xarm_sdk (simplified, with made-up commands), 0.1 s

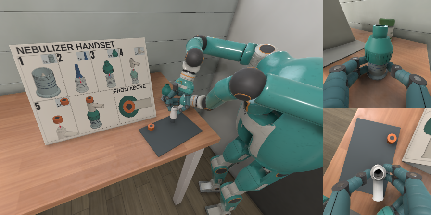R 467 -74 82, 26 27 -93, 72 -69 0, 22, tips 0 -19 145, 12 20 146, -12 19 146. L 474 -251 26, 77 -58 -25, -60 -80 0, 35, tips 0 27 145, 12 -25 146, -12 -24 146. Base. Camera 606 421 520, -12 -75 -65, -99 10 7
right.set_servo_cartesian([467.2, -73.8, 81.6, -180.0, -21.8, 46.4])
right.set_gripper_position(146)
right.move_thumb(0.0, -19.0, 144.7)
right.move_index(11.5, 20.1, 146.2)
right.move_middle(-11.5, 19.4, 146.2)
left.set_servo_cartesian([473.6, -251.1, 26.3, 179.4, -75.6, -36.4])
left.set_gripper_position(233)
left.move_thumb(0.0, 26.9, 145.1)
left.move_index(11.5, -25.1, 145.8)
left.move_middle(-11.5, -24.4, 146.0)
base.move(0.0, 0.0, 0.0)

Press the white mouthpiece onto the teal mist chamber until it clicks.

right.set_servo_cartesian([468.5, -81.8, 113.6, -180.0, -21.8, 45.4])
right.set_gripper_position(48)
right.move_thumb(0.0, 3.7, 135.0)
right.move_index(11.5, 1.2, 139.2)
right.move_middle(-11.5, 1.6, 140.0)
left.set_servo_cartesian([473.7, -251.0, 26.1, 179.5, -75.7, -36.5])
left.set_gripper_position(133)
left.move_thumb(0.0, -5.9, 130.2)
left.move_index(11.5, 0.1, 136.6)
left.move_middle(-11.5, -0.3, 137.0)
base.move(0.0, 0.2, 0.0)
